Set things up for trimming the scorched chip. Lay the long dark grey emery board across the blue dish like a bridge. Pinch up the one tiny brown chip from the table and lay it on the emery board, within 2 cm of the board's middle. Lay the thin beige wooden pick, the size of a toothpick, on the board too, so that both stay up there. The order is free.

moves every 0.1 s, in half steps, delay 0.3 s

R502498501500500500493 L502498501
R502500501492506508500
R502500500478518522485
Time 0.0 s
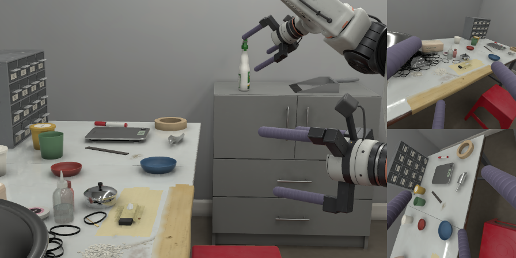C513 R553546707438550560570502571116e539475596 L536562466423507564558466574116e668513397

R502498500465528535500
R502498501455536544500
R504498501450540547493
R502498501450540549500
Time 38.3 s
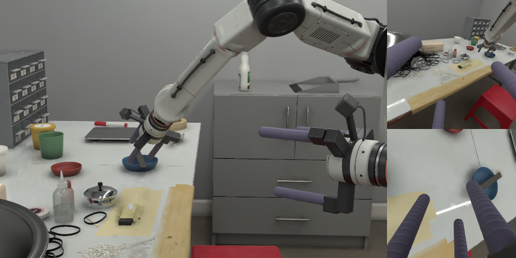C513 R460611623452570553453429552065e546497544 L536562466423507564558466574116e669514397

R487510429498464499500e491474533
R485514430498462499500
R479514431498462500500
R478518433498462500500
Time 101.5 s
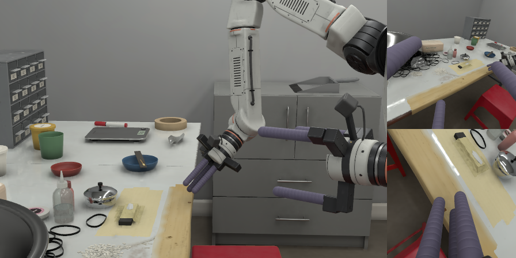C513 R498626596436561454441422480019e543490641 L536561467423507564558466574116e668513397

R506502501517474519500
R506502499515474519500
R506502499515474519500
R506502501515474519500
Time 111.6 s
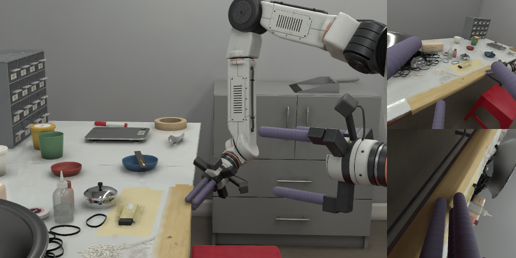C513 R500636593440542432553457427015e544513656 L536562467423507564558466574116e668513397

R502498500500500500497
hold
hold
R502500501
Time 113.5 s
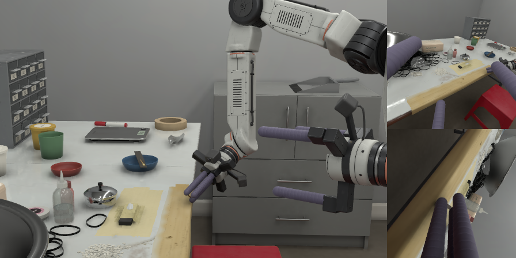C513 R498630594440542432553457427012e544507653 L536562467423507564558466574116e668513397

R478486511
R487492507
R499496502500500502500
hold
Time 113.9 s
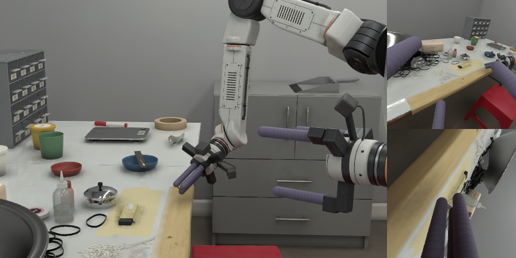C513 R490625597440542432553457427012e543502650 L536562467423507564558466574116e668513397

R502498500
hold
hold
R499496506498502499500
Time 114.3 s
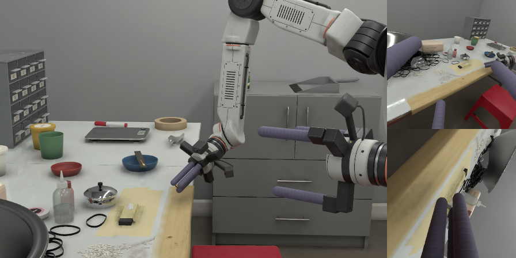C513 R490625597440542432554458427012e543502650 L536561467423507564558466574116e668513397

R497496513497506497500
R493494520495510495500
R489492529492514492500
R483492541491518488500
R479490548488520486500
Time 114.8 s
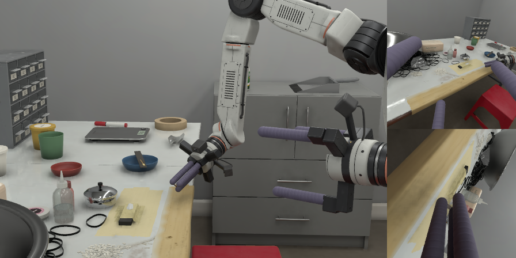C513 R488625600438542433549455426012e544501650 L536562467423507564558466574116e668513397

R474488554487524487500
R471488560486528485500e503486497
R472488564486528483500e502484493
R474488564486528483500e499484488
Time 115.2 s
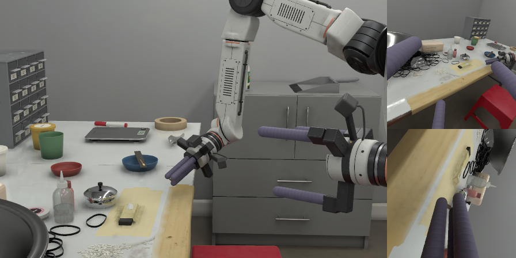C513 R483623611433543440532444424012e544499649 L536562467423507564558466574116e668513397

R474488562486530483500e497484486
R472488564486530483500e494486483
R472490564486528483500e494490485
R474492564486528483500e494492485
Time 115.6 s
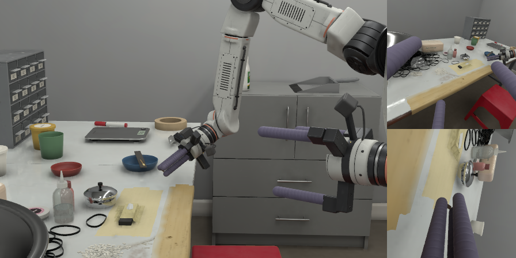C513 R478621623427546449510433426012e544496648 L536561467423507564558466574116e668514397

R474494564486530483500e494492485
R477496565486530483500e493498487
R476496563486528483500e492498485
R476498563486528483500e490500486
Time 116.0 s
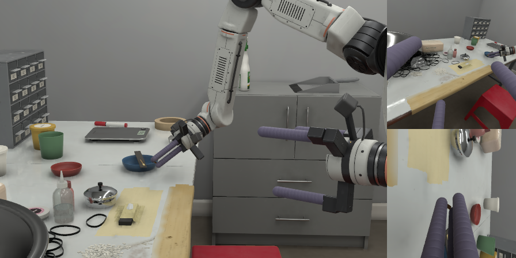C513 R470620639424552461481425437012e543493644 L536562467423507564558466574116e668513397

R477500565485528481500e490502486
R477500565485528481500e491504488
R477500565486530483500
R478500563488530482500
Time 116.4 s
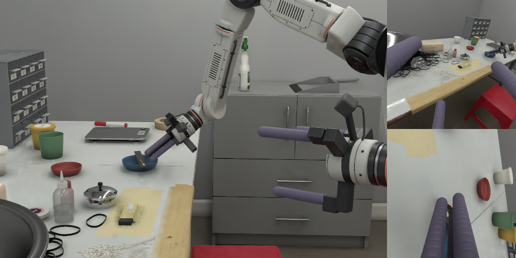C513 R464620654424559471458423452012e541494641 L536561467423507564558466574116e668513397

R481498558488526484500
R483498551488524486500
R487500542491520488500
R489498533494516491500
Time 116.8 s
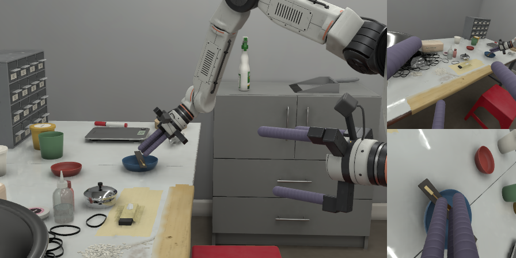C513 R459620667427565479442425469012e539495639 L536561467423507564558466574116e668513397

R493496522495512495500
R497498515497508497500
hold
R500496502500500500500
